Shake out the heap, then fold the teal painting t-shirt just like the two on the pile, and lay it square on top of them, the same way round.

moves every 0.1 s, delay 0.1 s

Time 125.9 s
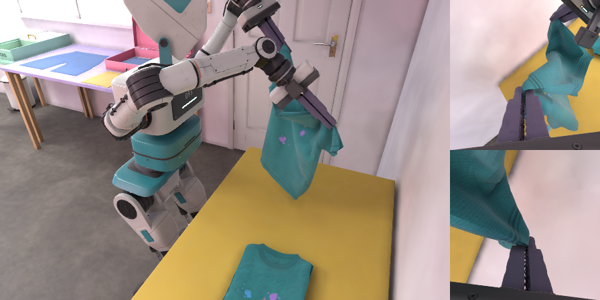C532 R572600445572567481568427499003e458565420 L546572504559573466426530439004e512549597

R511488507490489500500 L488503506498494505500
R511488508489490500500 L489503505498494504500
R512489510489490500500 L490503506499494504500
R512489510490490499500 L489503506499495504500e502501499
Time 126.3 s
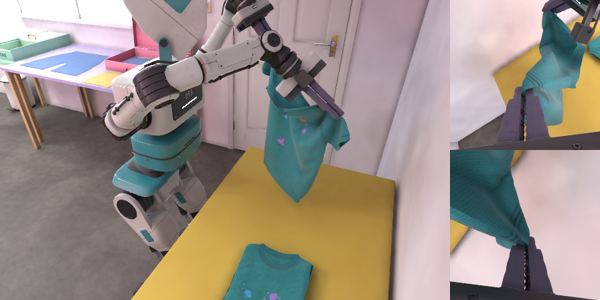C532 R576595449574565483567429523003e461564423 L541573507557576469431524431004e510548598

R512489511490489499500 L489504505498495504500e505502499
R513490512489489500500 L490504505498494504500
R513490513489490500500 L490504506498494504500
R513490514490490500500 L490503506499495504500
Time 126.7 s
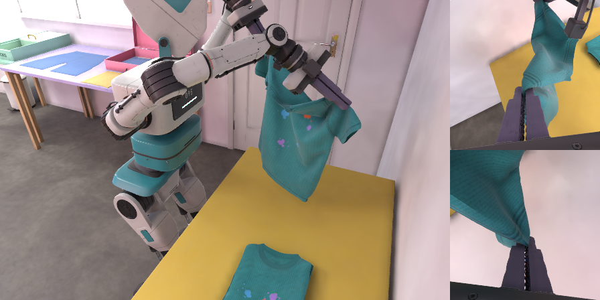C532 R582591454577562485561434545003e465564427 L536575509555579472436518425004e511548598

R513490515490490499500 L490503505499495504500
R513491515490490499500 L490504504498494505500
R514490516490490500500 L490504505498494504500
R514490517489490500500 L490503505499494504500
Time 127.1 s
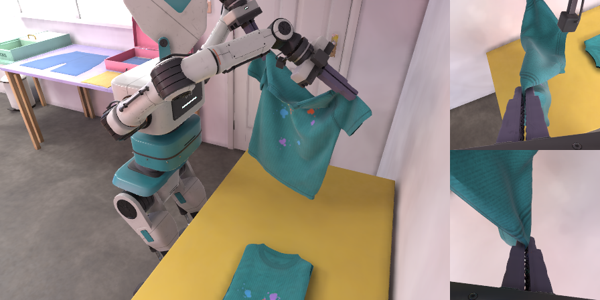C532 R588587460580559488552443563003e469564433 L532577512552582474442512419004e510548598

R514492518489490499500 L491503505499494504500
R514492518490490499500 L491504504498495504500
R514492519490489500500 L491504504498495504500
R514492520490489500500 L491503504498494504500
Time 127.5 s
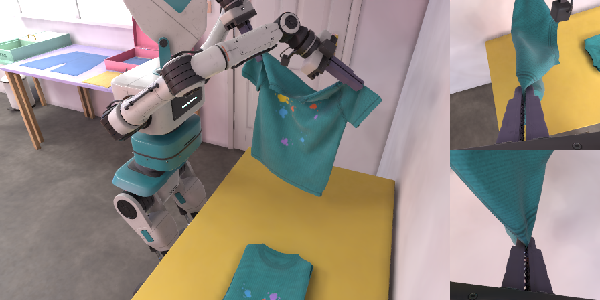C532 R594583468581557491541454579003e474564440 L528578513549584477448506415004e508547599

R514493520490490499500 L491503504498494504500
R514493521489490499500 L491504504499494504500
R513494520490491500500 L493503504499495504500
R507497512494494500500 L496502502499497503500
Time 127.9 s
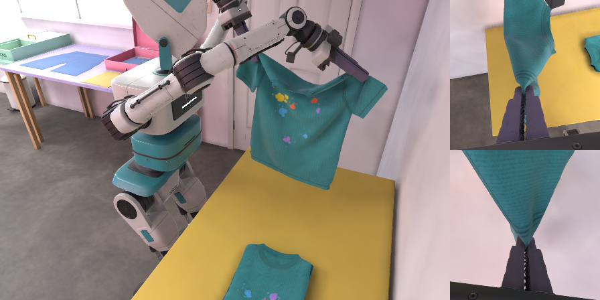C532 R600580478583556495527468591003e479566449 L524580515546586479456502410004e507546599

R502499504
L499500499
R500499499
hold
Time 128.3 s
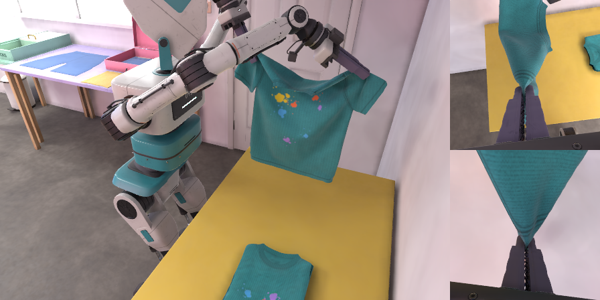C532 R601579480583556496524471593003e481567453 L523580515545587479458500409004e507546599

hold
R500500500
hold
hold
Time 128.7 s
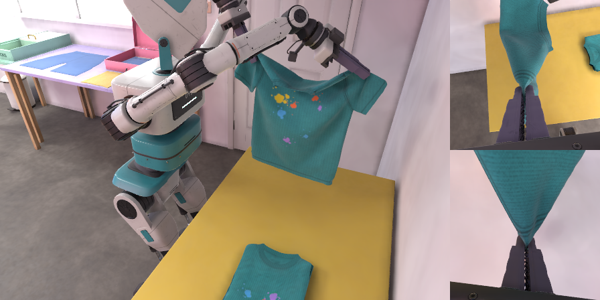C532 R601579480583556496524471593003e481567452 L523580516545587479458500409004e507546599

hold
hold
hold
hold
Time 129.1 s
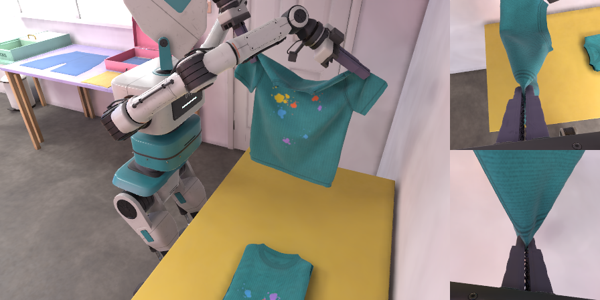C532 R601579480583556496524471593003e481567452 L523580516545587479458500409004e507546599

hold
hold
hold
hold
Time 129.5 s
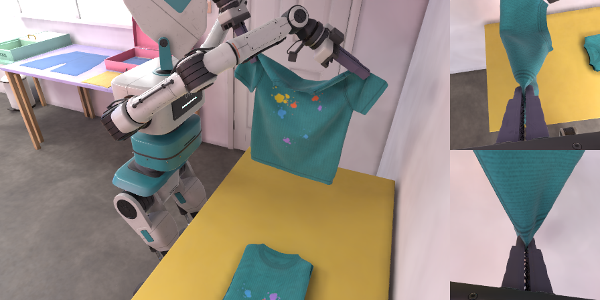C532 R601579480583556496524471593003e481567452 L523580516545587479458500409004e507546599

hold
hold
hold
hold
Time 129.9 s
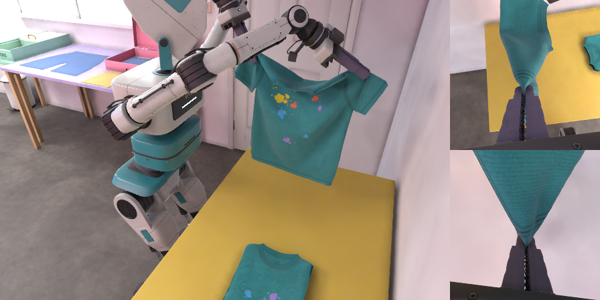C532 R601579480583556496524471593003e481567452 L523580516545587479458500409004e507546599

hold
hold
hold
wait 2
R501500499 L499501501501500502500
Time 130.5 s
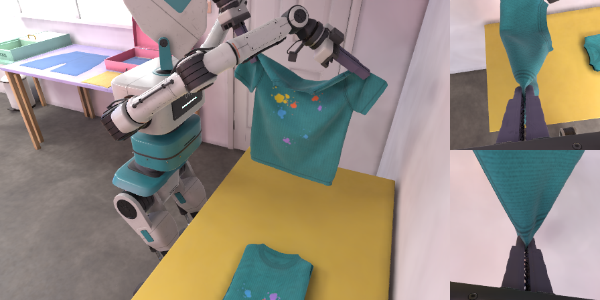C532 R601579480583556496524471593003e481567452 L523580516545587479458500409004e507546599

R502500499 L497502501502500505500
R503501499 L497503501503500507500
R503501499 L497504501504500507500
R503500499 L497504501503500506500
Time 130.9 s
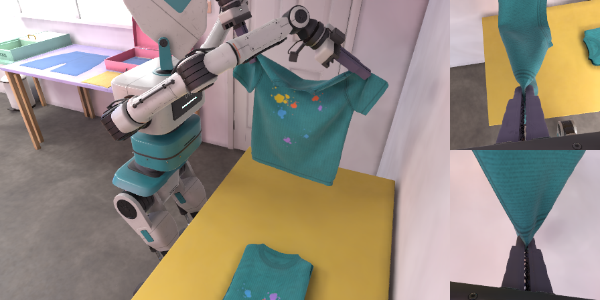C532 R602579479583556496524471593003e482567453 L522581516539590482458500409004e508547598

R502500499 L497503502503500506500
R502501499 L497502502503500506500
R503505499 L497507501503500506500
R502527499 L498529501e506506504
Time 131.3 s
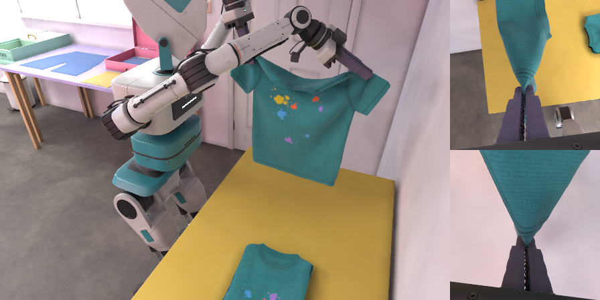C532 R603580479583556496524471593003e482568454 L521583517529595486458500409004e511547595

R501541499 L499542501e508509509
R500506499 L500505500e501501502
R500466500 L500466500e492492492
R497490501 L498491501e498498498
